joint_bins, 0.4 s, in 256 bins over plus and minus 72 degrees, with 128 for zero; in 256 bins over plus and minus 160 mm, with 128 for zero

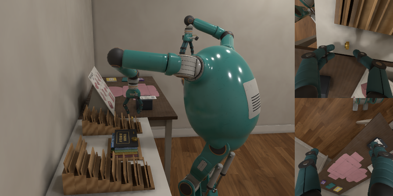R joints 107 95 -58 109 116 -110 -45, 386 -343 368, 1 0 -100, 0 100 0, 126, tips 0 -75 146, 12 74 147, -12 74 147. L joints 101 65 -99 114 -92 64 123, 431 192 58, 1 0 -100, 60 80 0, 46, tips 0 32 146, 12 -31 147, -12 -31 147. Torso joints 451. Base. Camera -577 1273 576, 61 -74 -28, -77 -64 1

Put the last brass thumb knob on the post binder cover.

129 128 128 128 128 128 128 255 128 128 128 128 128 128 128 128 128 126 126 124 127 124 122 130 93 128 128 128 128 128 128 128 128 128 127 128 128 128
